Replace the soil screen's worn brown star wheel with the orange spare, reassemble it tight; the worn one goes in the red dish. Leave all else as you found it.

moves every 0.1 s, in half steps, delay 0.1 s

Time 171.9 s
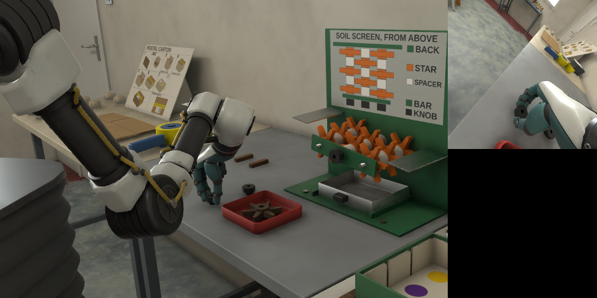C517 R481608521503600500442502582022t515527624i524562626m506566625r490542557l478541552e459575435

R535462487502474442500
R538466485499470437500
R540472484495468435500
R541474485490466435500
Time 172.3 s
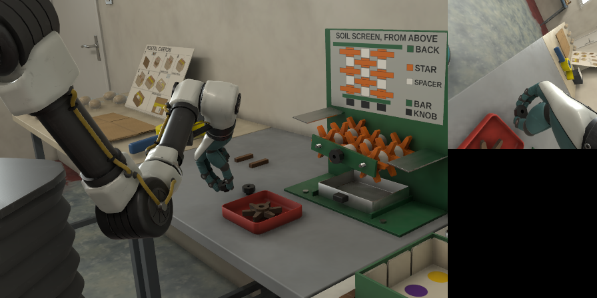C517 R489600519538592506434523572022t515527624i524562626m506566625r490542556l478542551e454577437

R542476487487466438500
R542478487483466438500
R542480487478464439500
R542482487475464442500
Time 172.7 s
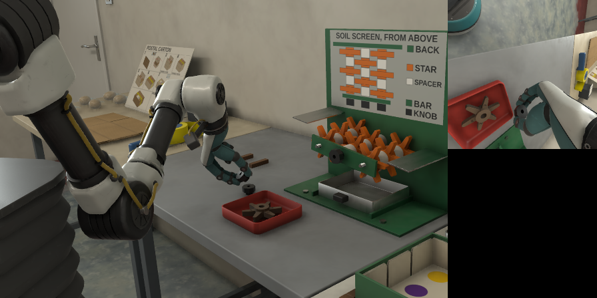C517 R500595517571569513436556553022t515527624i524562626m506566625r490543556l478542551e446578440

R544482486473464443500
R544482486470464445500
R545482487466464446500
R547480486464466447500
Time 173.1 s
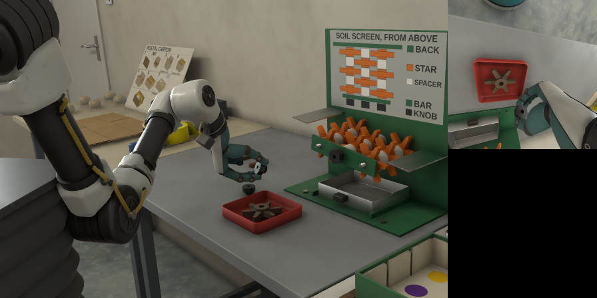C517 R510591515588540524454585526022t515527624i524562626m506566625r490543556l478542551e441579439

R547482486463466448500
R548482488461468449500
R549482489458468452500
R549482489456470453500
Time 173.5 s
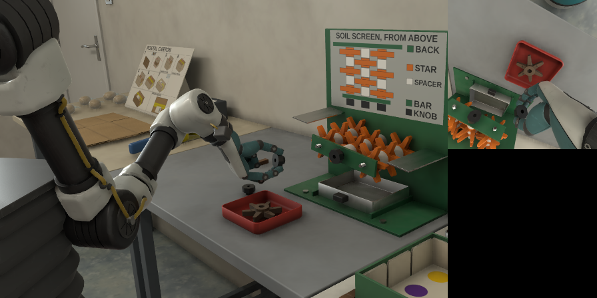C517 R520587513591515538486599495022t515527624i524562626m506566625r490543556l478542551e441580436

R549482489456472456500
R547482493457476462500
R542484500469482471500
R532488507480490482500
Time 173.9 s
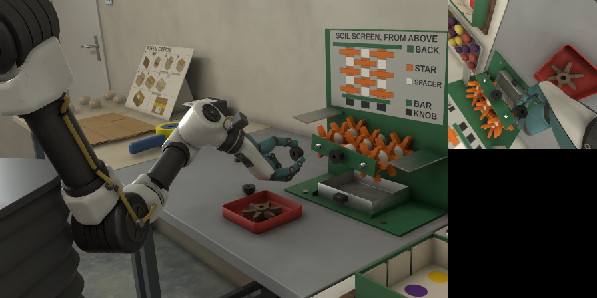C517 R530583512585502553519592466022t515527624i524562626m506566625r490543556l478542551e446580433

R518494504491496491500
hold
hold
R497496500
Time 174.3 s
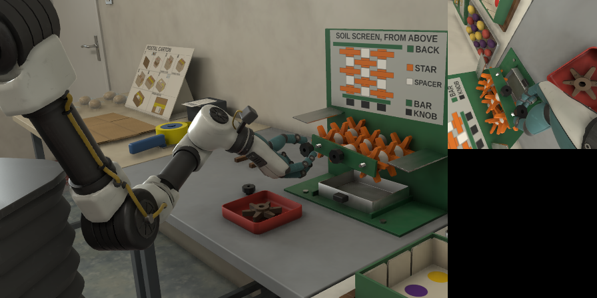C517 R534583513582500557529586459022t515527624i524562626m506566625r490543556l478542551e449579433

hold
hold
R507494503
R515494507
R520494510t504522493i497488496r500501500
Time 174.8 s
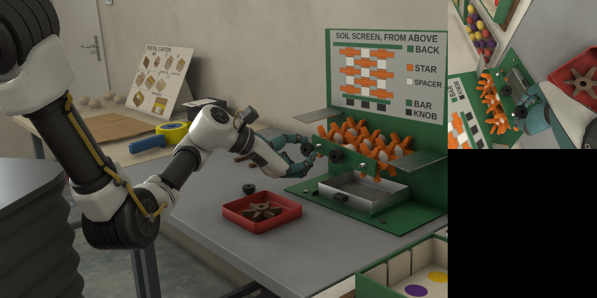C517 R535582514582500557529587459022t515527624i524562626m506566625r490543556l478542551e450579433

R515496511
R510496507
R506498505504500502500
R502496503523500515500
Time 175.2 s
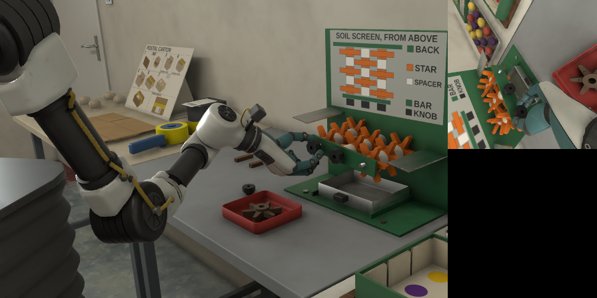C517 R539582516582500557528587459022t516527624i523563626m506565625r490543556l478542551e452577435

R501496502547500530500
R501496502559498541500
R501498502563498543500
R501498502563500543500
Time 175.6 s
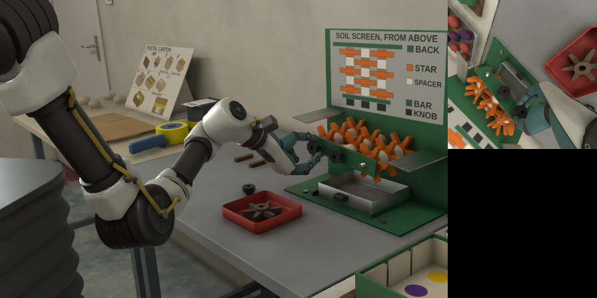C517 R539583516582500557509599488022t516527624i523563626m506565625r490543556l478542551e456578431

R500498503563500543500
R500496503563500543500t502523492
R500496503561498540500
R500496503540498528500
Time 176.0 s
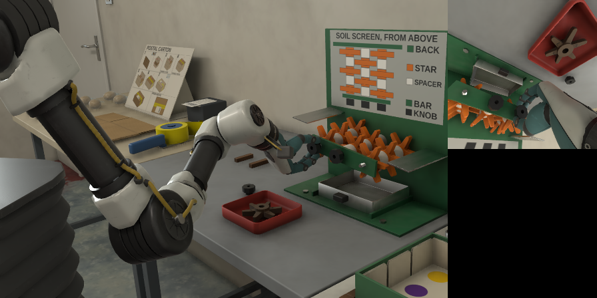C517 R539583516583500556480593530022t516527624i523563626m506565625r490543556l478542551e464577420

hold
R500496503504500502500
hold
hold
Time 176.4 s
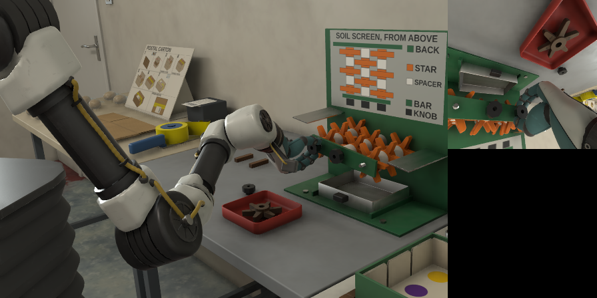C517 R539583516582500557472587541022t515527624i523563626m506565625r490543556l478542551e467576414

hold
R501496502499500498500t501511497i499494498m500495498
R501496502498500497500t500499500i500499500m500499500
R500496503495500496500t500498500i500502500m500502500
R500494503490500493500t500497500i500504500m500504500
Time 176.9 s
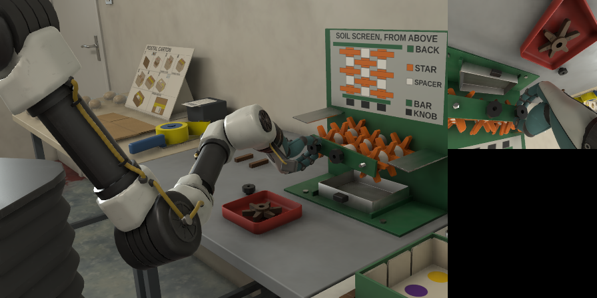C517 R539583516582500557473588540024t515525624i524563626m506566625r490543556l478542551e467576414

R498492501474500482500t500491500i500513500m500511500r500499502l500499501
R493490497456500470500t500490500i500515499m500511500r500496504l501497503
R489490498446500463500t500494500i500509499m500506500r500499505l500499504
R489488498447500464500t500499500i500502500r500499503l500499503
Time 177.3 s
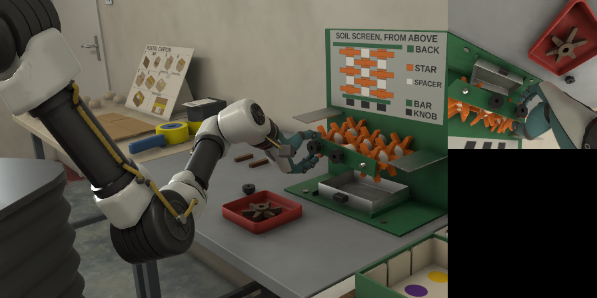C517 R539582516582500557486597520046t515516624i524577625m506577625r490540559l478540553e464577420

R493484500465500476500r500500502l501499505
R494478502r500500502
R488480514r500500502l501500504
R478480528i500499500r500500502l500500502
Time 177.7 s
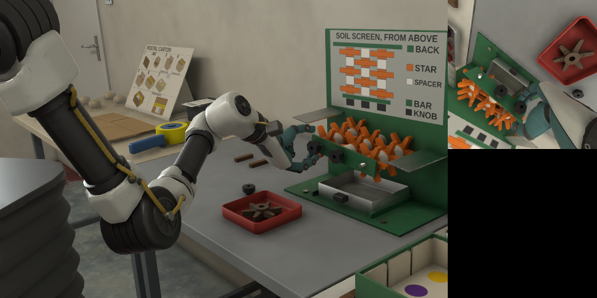C517 R538580516582500557500600500047t515517624i524579626m506577625r490541562l479539558e459578427

R478476531r500500502
R484468522i499493499r500500502
R494462505i499492499r500500502
R501460492i500491499
